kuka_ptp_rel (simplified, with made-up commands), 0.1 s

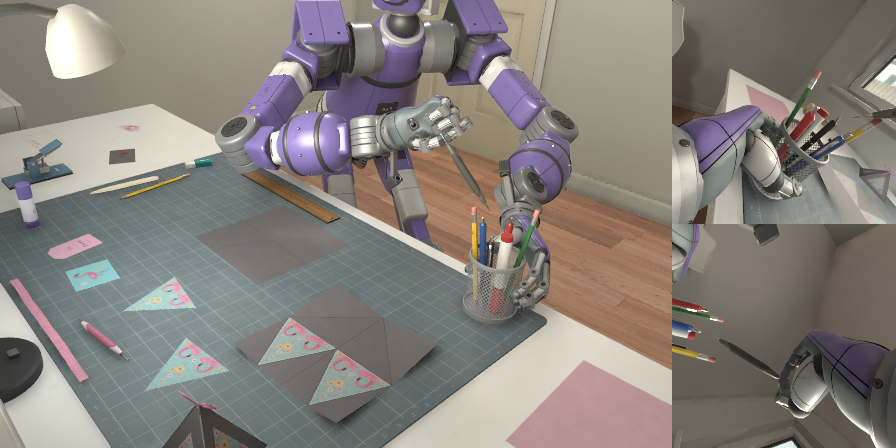R joints 92 41 -54 105 134 30 -149, 709 -124 264, 96 -22 16, 12 86 50, 0, tips 18 39 107, 19 51 108, 6 45 63, -10 43 56. L joints 100 18 -69 67 13 -24 128, 773 -48 54, 40 -85 -34, -90 -43 0, 74, tips 15 -5 125, 21 -94 126, 4 -93 125, -12 -93 121. Torso joints 237. Camera 1453 -457 559, -85 20 -48, 22 98 1

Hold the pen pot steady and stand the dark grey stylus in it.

R: PTP_REL {A1 2.99, A2 1.20, A3 -3.10, A4 0.22, A5 3.81, A6 0.94, A7 -2.43}
L: GRIP(59.0)
